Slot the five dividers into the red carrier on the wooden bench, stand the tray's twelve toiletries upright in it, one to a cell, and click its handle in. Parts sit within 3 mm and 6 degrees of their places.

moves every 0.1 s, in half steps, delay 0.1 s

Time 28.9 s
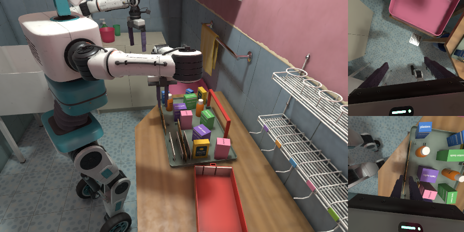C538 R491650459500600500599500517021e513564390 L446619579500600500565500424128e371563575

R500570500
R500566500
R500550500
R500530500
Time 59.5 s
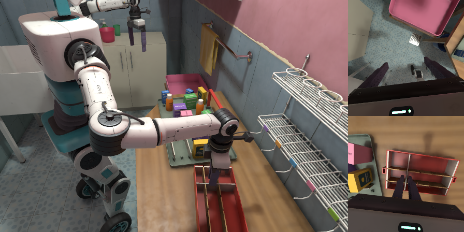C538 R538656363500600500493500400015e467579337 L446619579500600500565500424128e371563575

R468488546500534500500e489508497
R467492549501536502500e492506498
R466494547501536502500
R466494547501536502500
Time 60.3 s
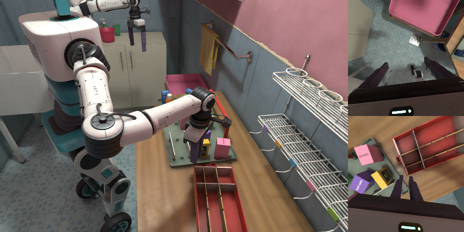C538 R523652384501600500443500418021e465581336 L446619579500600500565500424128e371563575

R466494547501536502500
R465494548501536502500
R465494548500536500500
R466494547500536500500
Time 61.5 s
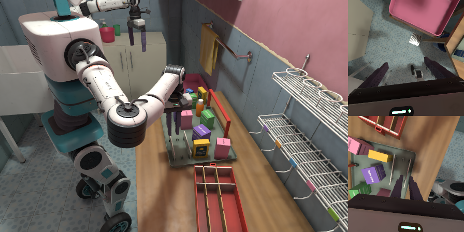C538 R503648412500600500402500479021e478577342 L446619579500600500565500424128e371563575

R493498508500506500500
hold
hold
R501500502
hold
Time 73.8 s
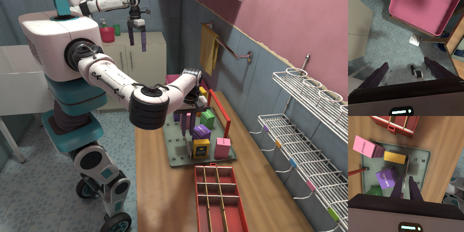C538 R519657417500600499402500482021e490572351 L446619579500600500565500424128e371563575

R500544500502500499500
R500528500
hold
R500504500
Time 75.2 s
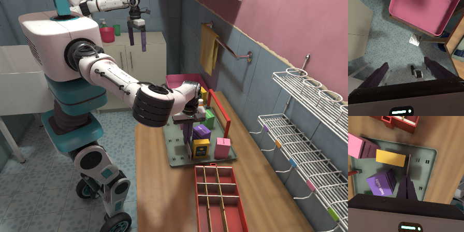C538 R519665417500600500402500482002e491572352 L446619579500600500565500424128e371563575

R500478500
R499458498
R496444493500496500500
R488448473500482500500
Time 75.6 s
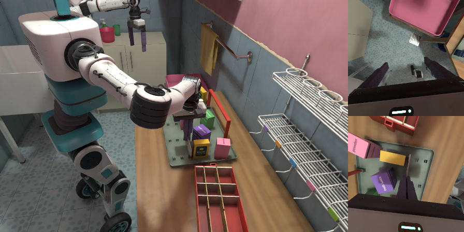C538 R519657416501600500402501481002e489572349 L446619579500600500565500424128e371563575

R479460452498470501500e444520459
R476474442498466501500e438522456
R476484442500464500500
R475494441498464501500
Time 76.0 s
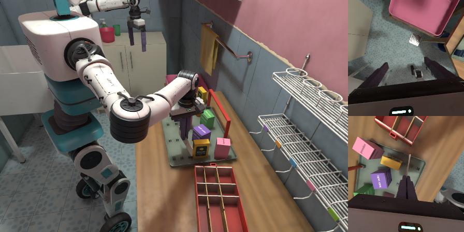C538 R514650405501600501409501458002e475576340 L446619579500600500565500424128e371563575

R475496441498464501500
R481498440498464501500
R489498436500462500500e436510477
R500498432500462500500e444512484
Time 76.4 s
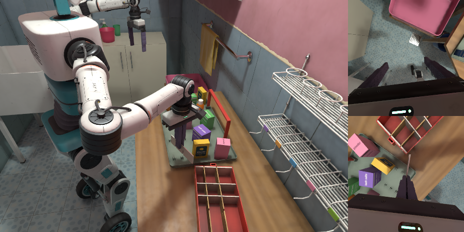C538 R510650391500600500424500435002e461578334 L446619579500600500565500424128e371563575

R510498429500464500500e450510488
R518498427498464501500e464504492
R528498424498464501500
R537498421499464498500
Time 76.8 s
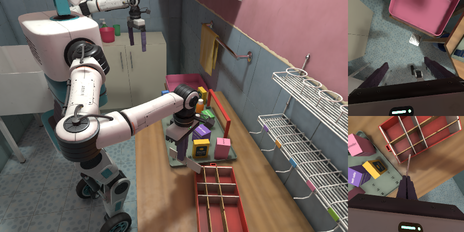C538 R513649375499600500445500417002e452579332 L446619579500600500565500424128e371563575

R547498418499462498500e497496499
R554498415497462499500e510498502
R559498414499464498500e522494504
R560498413499464498500e528494506
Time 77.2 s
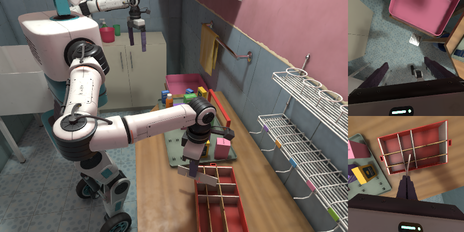C538 R525649357500600501470501405002e454578332 L446619579500600500565500424128e371563575

R561500415497464499500e532496508
R557504424497468499500e535498511
R548510436499472498500
R533514455499480498500
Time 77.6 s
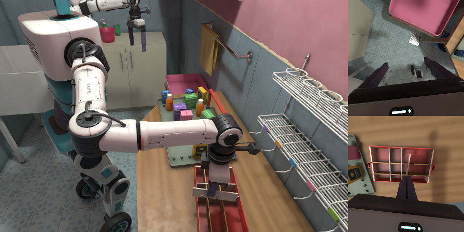C538 R536650340499600501493501400002e462577334 L446619579500600500565500424128e371563575

R520516474497488499500
R510512488
hold
hold
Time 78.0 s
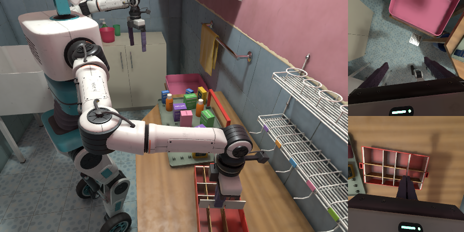C538 R539652337500600500498500400002e465577335 L446619579500600500565500424128e371563575

hold
hold
R500510500
R502520499
R502532499
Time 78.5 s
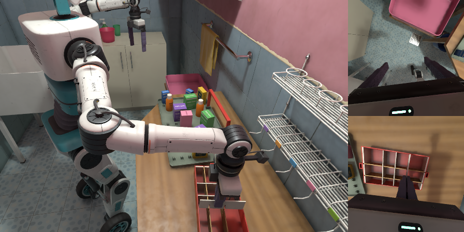C538 R539654337499600500498500400002e465577335 L446619579500600500565500424128e371563575

R503538501
R500542500
R500540500e504510503
R500532500
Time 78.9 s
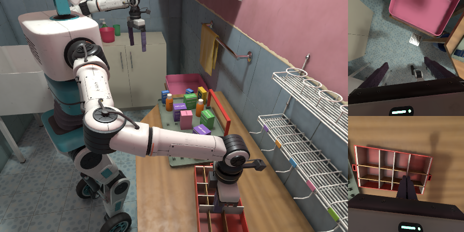C538 R539662337499600500498500400002e467577336 L446619579500600500565500424128e371563575

R502520499
R500510500
R500504500
hold
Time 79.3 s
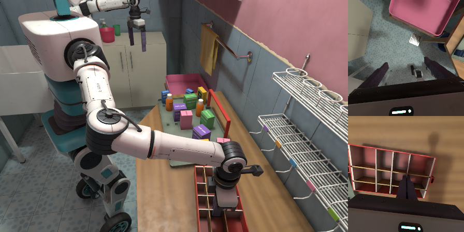C538 R539665337500600500498500400002e467578336 L446619579500600500565500424128e371563575

hold
R500500500500500500500
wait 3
R500500500500500500513
hold
hold
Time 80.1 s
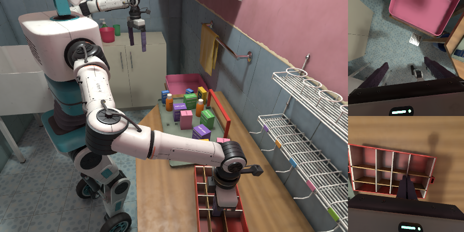C538 R539665337500600500498500400002e467578336 L446619579500600500565500424128e371563575

hold
hold
hold
R500494500
R500482500
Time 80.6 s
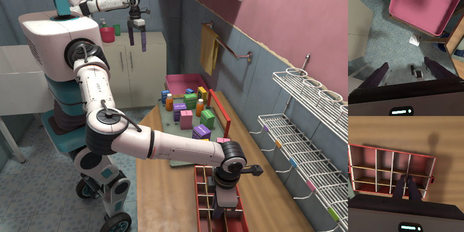C538 R539665337500600500498500400015e467578336 L446619579500600500565500424128e371563575

R498462501
R498446508500502500540
R498444539500512500540
R496452570501522502540e500500500
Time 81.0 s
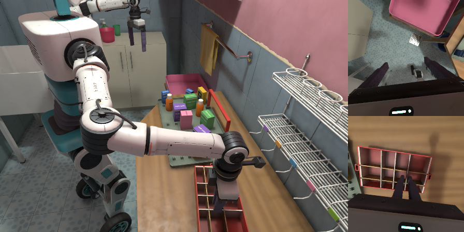C538 R539655340501600500495500400015e465576335 L446619579500600500565500424128e371563575

R496466590501528502540e506504503
R496478599500532500540
R495486602500534500540
R494490603501534502520
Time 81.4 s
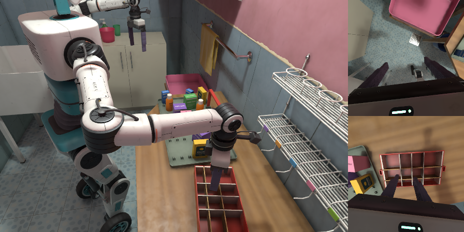C538 R538649361501600499472500404070e467576336 L446619579500600500565500424128e371563575

R495490605501534502500
R496490604503534501500e540498520
R495490602503534501500e544500524
R495490602500534500500
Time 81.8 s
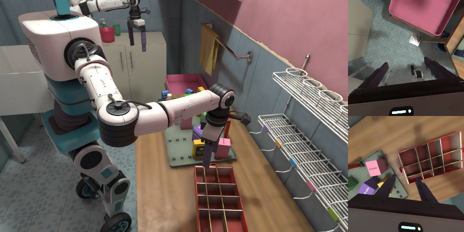C538 R537647383500600500448500414071e476575340 L446619579500600500565500424128e371563575

R496490604500534500500
R496490604502534499500
R494490603503532501500
R494490600503532501500
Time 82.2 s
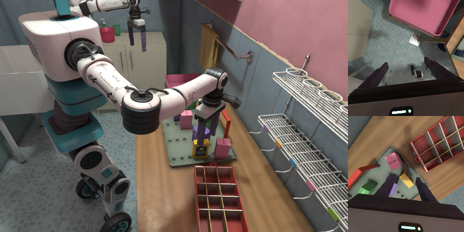C538 R536645406500600500429500430071e488571349 L446619579500600500565500424128e371563575

R496494590500530500500
R496500577500526500500
R497510549502516499500
R499518523503508501500
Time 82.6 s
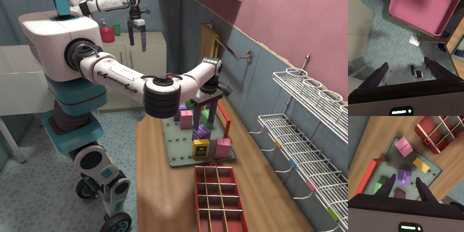C538 R536645422500600499417500444071e497569358 L446619579500600500565500424128e371563575

R501514506
R501506502
R500502500
hold
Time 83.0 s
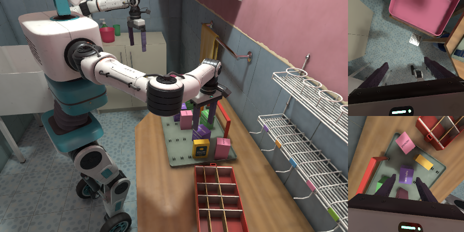C538 R536647423500600500416500445071e498569359 L446619579500600500565500424128e371563575

hold
R500510500
R500522500
R501538502
R501548502
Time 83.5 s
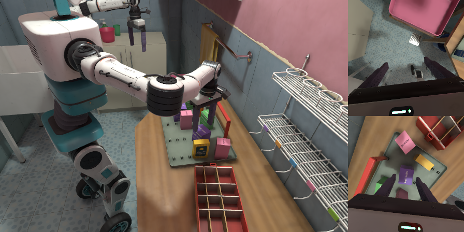C538 R536650423500600500416500445071e499570360 L446619579500600500565500424128e371563575

R500542500
R499528498
R500514500
hold
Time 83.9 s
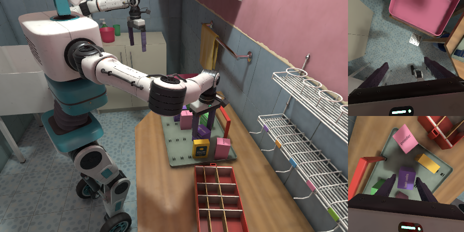C538 R536658423500600500416500445071e499571361 L446619579500600500565500424128e371563575

hold
R500498500499500498476
hold
hold
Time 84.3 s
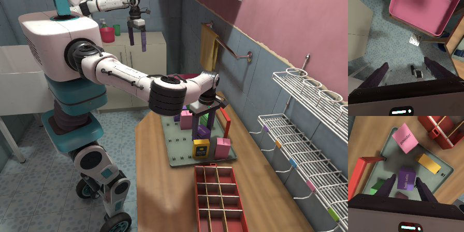C538 R536658423500600500416500445071e499570361 L446619579500600500565500424128e371563575

hold
hold
hold
hold
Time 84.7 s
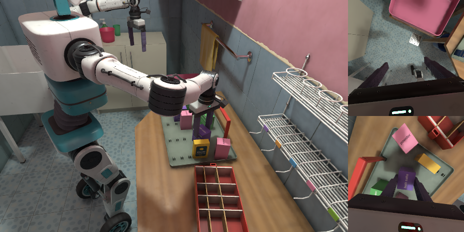C538 R536658423500600500416500445053e499570361 L446619579500600500565500424128e371563575

hold
R500492500
R500480500
R501460502
R498442501
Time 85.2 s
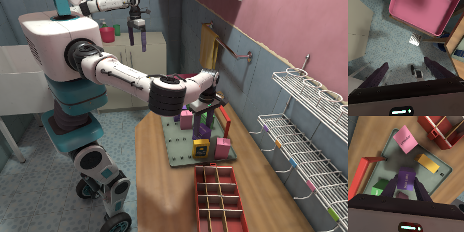C538 R536654423500600500417500445053e499570360 L446619579500600500565500424128e371563575

R501420497
R502410487500504500500
R512422462501512502500
R522442434501520502500
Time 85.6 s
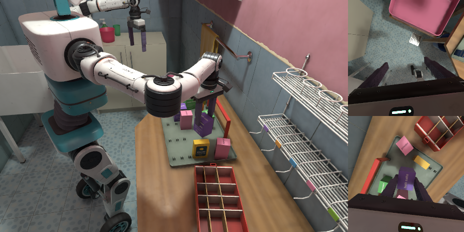C538 R537637420500600500414500448053e496569356 L446619579500600500565500424128e371563575

R529464414500526500500
R532482406497530499500
R532492406498530501500
R531498404500530500500e469512476
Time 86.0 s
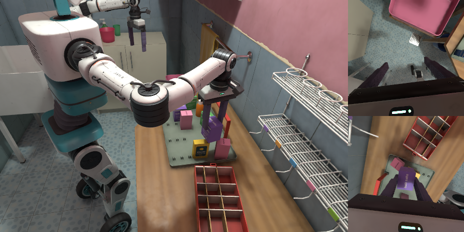C538 R543632400499600500405500467053e489570349 L446619579500600500565500424128e371563575

R532500403499532498500e473514478
R532502403499530498500e478512484
R532508406497530499500e484510491
R530520412498528501500
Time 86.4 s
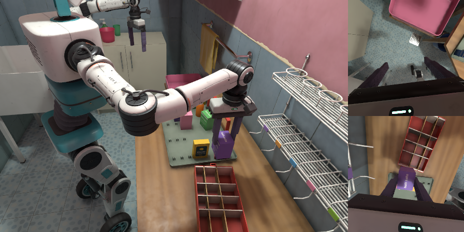C538 R550633379500600500400500490053e484573345 L446619579500600500565500424128e371563575

R522536434500520500500
R512550459499512498500
R507544483
R503532496499502498500
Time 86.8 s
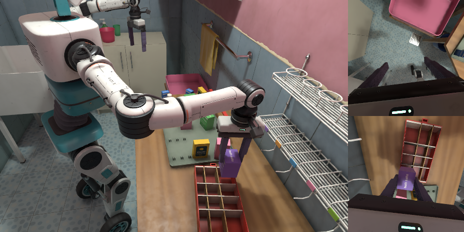C538 R553642369500600500400500501053e482573344 L446619579500600500565500424128e371563575

R499516503
hold
R500500500
hold
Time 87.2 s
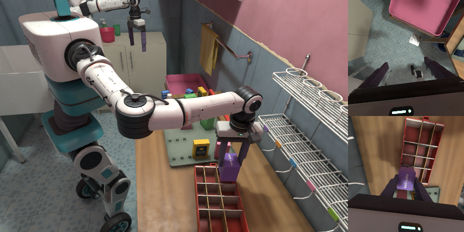C538 R553644369500600500400500501053e482573344 L446619579500600500565500424128e371563575

hold
hold
R499504503
R499514503
R500530500
